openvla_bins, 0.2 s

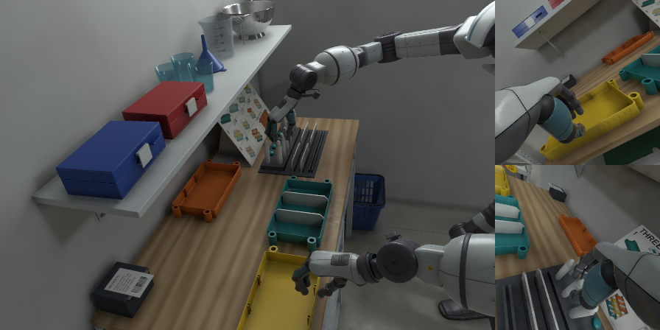R 141 -109 1528, 12 82 56, -92 30 -25, 25, tips 21 36 153, 34 81 155, 9 81 154. L 167 308 940, -21 75 62, 93 35 -11, 20, tips 21 -38 153, 34 -78 155, 9 -79 155. Base. Camera 883, -12 -82 -55

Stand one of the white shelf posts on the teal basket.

128 129 128 128 128 128 37 128 130 128 128 125 128 128 125 128 128 128 128 128 128 128 43 128 128 128 128 128 128 128 128 128 128 128 128
